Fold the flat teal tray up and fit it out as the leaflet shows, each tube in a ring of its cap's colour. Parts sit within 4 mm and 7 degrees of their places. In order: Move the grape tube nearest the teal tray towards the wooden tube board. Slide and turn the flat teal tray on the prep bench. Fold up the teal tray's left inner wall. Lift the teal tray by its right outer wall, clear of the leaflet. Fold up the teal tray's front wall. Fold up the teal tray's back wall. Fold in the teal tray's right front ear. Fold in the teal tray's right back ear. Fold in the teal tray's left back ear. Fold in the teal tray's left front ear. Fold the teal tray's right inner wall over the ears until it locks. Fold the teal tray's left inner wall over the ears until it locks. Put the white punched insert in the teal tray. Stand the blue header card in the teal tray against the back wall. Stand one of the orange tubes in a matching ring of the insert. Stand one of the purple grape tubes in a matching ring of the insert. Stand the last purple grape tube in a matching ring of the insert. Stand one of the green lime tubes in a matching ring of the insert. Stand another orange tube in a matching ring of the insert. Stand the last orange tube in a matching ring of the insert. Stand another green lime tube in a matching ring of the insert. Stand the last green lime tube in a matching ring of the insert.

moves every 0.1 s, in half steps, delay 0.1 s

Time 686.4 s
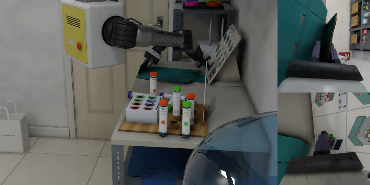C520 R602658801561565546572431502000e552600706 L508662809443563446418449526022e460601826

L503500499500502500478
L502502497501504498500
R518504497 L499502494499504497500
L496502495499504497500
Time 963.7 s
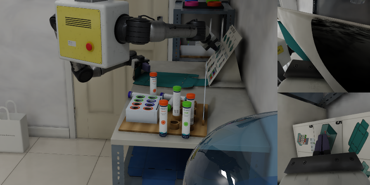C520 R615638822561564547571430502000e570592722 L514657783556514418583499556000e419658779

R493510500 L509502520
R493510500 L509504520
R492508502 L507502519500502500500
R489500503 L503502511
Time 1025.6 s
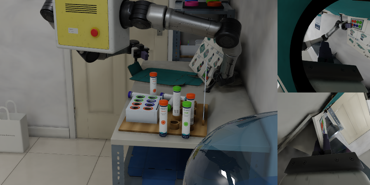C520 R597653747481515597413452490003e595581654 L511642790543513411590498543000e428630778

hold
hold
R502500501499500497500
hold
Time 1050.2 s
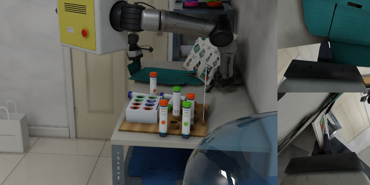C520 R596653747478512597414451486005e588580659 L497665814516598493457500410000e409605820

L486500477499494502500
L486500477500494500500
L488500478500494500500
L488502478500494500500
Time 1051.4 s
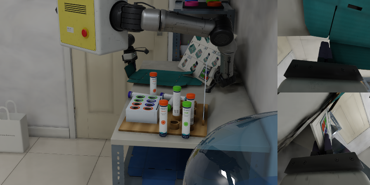C520 R596653747477513596414451486009e588580659 L490665799517598495471500404000e403608818

L490500475500494500500
L490500475499492502500
L491500476500494500500
L493500477500494500500
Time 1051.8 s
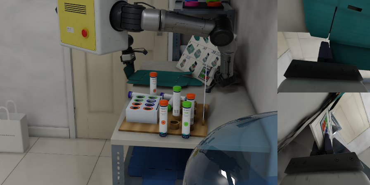C520 R596653747477513596414451486010e588580659 L488665795517599496476500403000e402609818

L491500476500494500500
L491500476500494500500
L492500474498494499500
L494500475500494500500
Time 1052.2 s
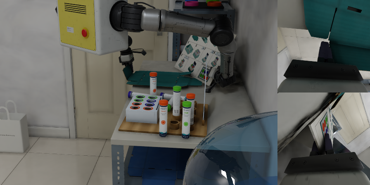C520 R596653747477513596414451486011e588580659 L486665790517599497481500402000e401610817

L494500475500494500500e501502498
L494500475500494500500
L494500475500494500500
L492500474500494500500
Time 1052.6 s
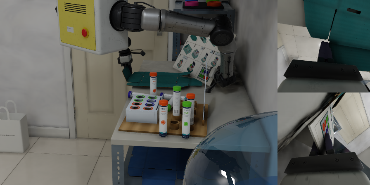C520 R596653747477513596414451486013e588580659 L485665784517598498485500401000e401611816

L492500474500494500500
L493500477500494500500
L497500486
hold
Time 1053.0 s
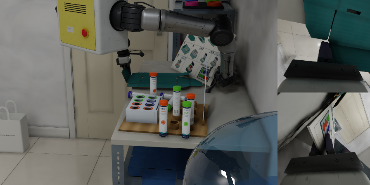C520 R596653747477513596414452486014e588580659 L483665780517598499490500400000e401613815

hold
hold
hold
hold
hold
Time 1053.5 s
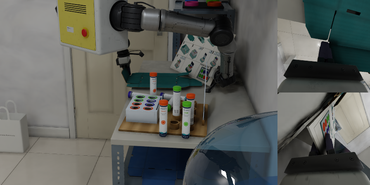C520 R596653747477513596414452486014e588580659 L483665779517598499490500401000e401613815

hold
hold
hold
hold
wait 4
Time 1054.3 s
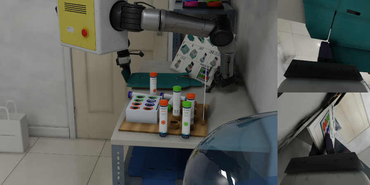C520 R596653747477512597414452486014e588580659 L483665779517598499490500401000e401613815

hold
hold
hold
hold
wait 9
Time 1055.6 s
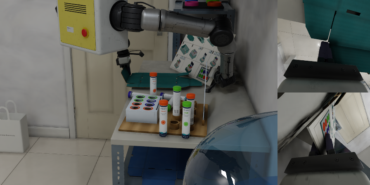C520 R596653747477512597414452486014e588580659 L483665779517598499490500401000e401613815

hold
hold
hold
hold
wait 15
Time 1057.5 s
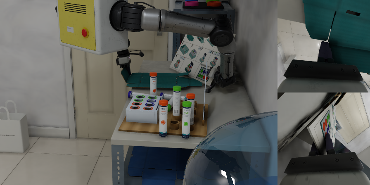C520 R596653747477512597414452486015e588580659 L483665779517598499490500401000e401613815

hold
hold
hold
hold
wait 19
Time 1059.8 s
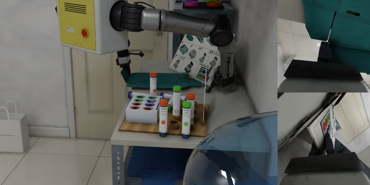C520 R596653747477512597414452486015e588580659 L483665779517598499490500401000e401613815

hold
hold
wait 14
R503502502497508498500 L502500513500504500500
R505502503497510498500e501504484 L502500527500510500500
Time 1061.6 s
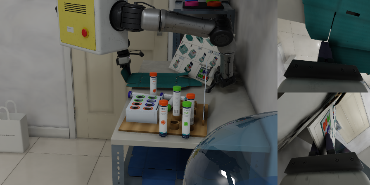C520 R596653747478512597414452486015e588580659 L483665780517598498489500401000e401613815

R506502506497512498500 L500500538500512500500
Re499506478 L500500538500512500500
R507502504495510497500 L503498537500512500500
R508502503495510497500e500506481 L503498537500512500500
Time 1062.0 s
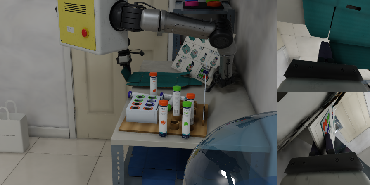C520 R597653748481512597413451489013e587582657 L483665788517599497480500402000e399609817

R508502503495510497500e500506481 L508500536500510500500
Re500506481 L514500534500508500500
R505502503494508499500 L518500532500508500500
R505502503494510499500e499504483 L519498533500508500500
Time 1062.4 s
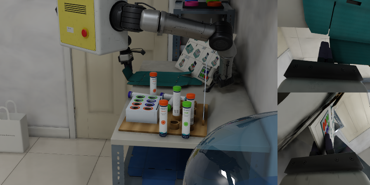C520 R598653748484511598413451491012e587584654 L486665796517599495473500404000e400607818

R504502505 L519498533500508500500
R505502503493508496500e499504483 L518500532500508500500
R507502504493508496500 L519500530500508500500
R506502501493510496500 L520500532500508500500
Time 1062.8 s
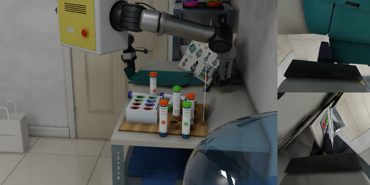C520 R598653749486511598413451493011e587586652 L490665803516599494467500406000e403606819

R505502503 L520500532500508500500
R505502503494508499500 L520500532500508500500
R507502504495508497500 L520500532500508500500
R507502504493510496500 L522500530501506498500
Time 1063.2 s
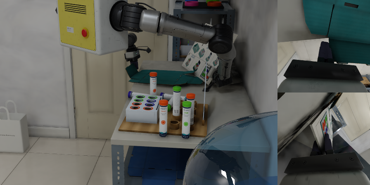C520 R598652749489511599413451496009e586587652 L495665810516599493461500408000e407605820

L520500529500506500500
R506504501492508497500 L520500529500508500500
R506504501492508497500 L523498531500508500500
R505502503493508496500 L524500529500508500500
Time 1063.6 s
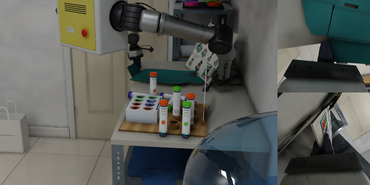C520 R599653750492511599413451498008e586587651 L499665817515598492456500410000e412605820

R505502503495508497500 L522500530500508500500
R505504503495508497500 L523500528500508500500
R507502504493510496500 L522500530501508498500
L524500529501508498500e529492502
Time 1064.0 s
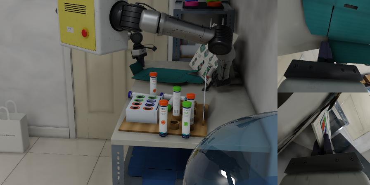C520 R599653751495511599413451501007e586588651 L504665823515598491451500413000e417605820

R508502503492508497500 L525500527500508500500
R508504503494510499500 L525498527500508500500
R505502503 L524500526500508500500
R505502503493508496500 L523500528502506501500
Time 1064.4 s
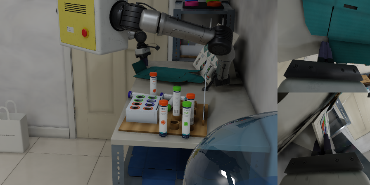C520 R600653751497511599413451503006e586588651 L510665829515598490446500416000e424603820

R508502503493508496500 L525500527500508500500
R508504503492508497500 L526500526500508500500
R504504500492508497500 L526500526500508500500
L526500526501508498500
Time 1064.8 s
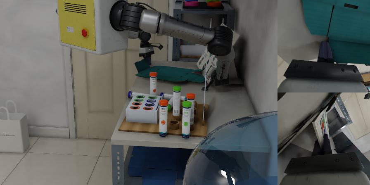C520 R600653752500511599413451505004e586589651 L515665835514598489441499419000e432603819

L525498525501506498500
L522500521500506500500
L513500513
hold
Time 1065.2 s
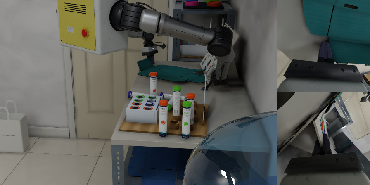C520 R601653751500512599413452506003e586589650 L520665839514598489437500422000e438602817

hold
hold
R504500500
hold
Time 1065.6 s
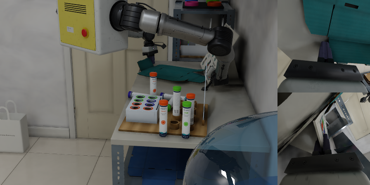C520 R601653751500512599413452506003e586589650 L520665839514598489437500422000e438602817

hold
hold
hold
hold
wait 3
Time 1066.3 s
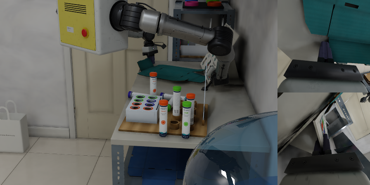C520 R601653751500512599413452506003e586589650 L520665839514598489437500422000e438602817

R504502500
hold
R504502500
R504502500
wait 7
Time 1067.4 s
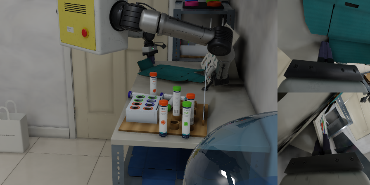C520 R601653752500512599413452506003e586589650 L520665839514598489437500422000e438602817

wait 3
R503498502494504499500
R503492502
R503490502491504499500
R503490502
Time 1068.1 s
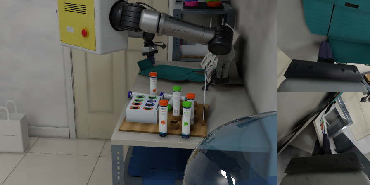C520 R601651752500514599413451507003e586587650 L520665839514598489437500422000e438602817

R503490502492504497500
R503490502492504497500 L500500500
R503490502491504499500
R502490504 L502500501
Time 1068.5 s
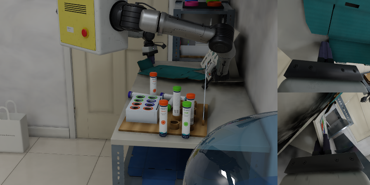C520 R601649752500517599413452508003e587585649 L520665839514598489437500422000e438602817

R502490504492504497500
R505490503492504497500
R505490503
R503490502491504499500
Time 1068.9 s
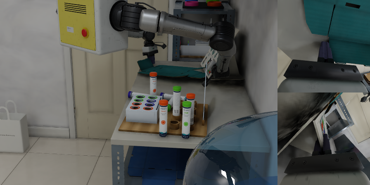C520 R601646753500519598413452509003e587583649 L520665840514598489437500422000e439602817

R503488502
R503490502494506499500 L500500500
R505490503492504497500
R505490503
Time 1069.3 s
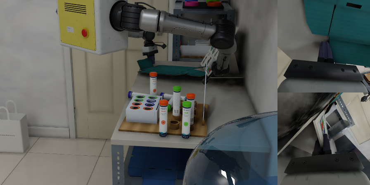C520 R601644754500522597413452511003e588580648 L520665840514598489437500422000e439602817

R508494503
R509498501 L500500500
R511500502
R511500502
